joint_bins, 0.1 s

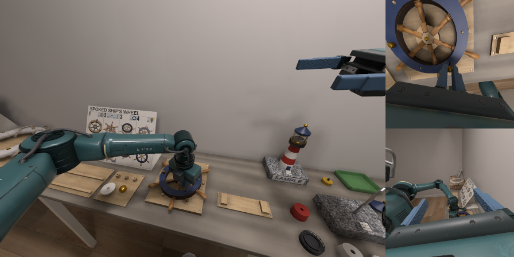R joints 50 47 13 107 -54 86 -25, 373 -246 486, 19 98 -7, 97 -18 13, 110. L joints 87 18 -98 95 -93 82 41, 434 18 72, 0 0 -100, -59 -81 0, 11. Torso joints 372. Base. Camera 120 -2 516, 86 -2 -51, -2 -100 0

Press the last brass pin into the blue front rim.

128 128 128 128 128 128 128 255 128 128 128 128 128 128 128 1 128 128 128 128
